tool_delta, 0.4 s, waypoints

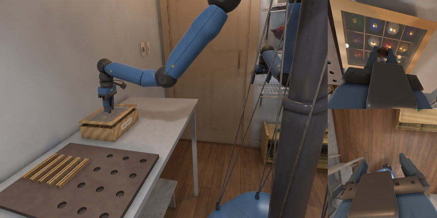R 632 397 1345, 3 94 34, 100 0 -9, 94. L -325 360 972, -12 99 4, 33 0 94, 29. Base. Camera 477, -4 37 93, 100 9 0

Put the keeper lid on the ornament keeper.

R500500500 L500497508500501501471
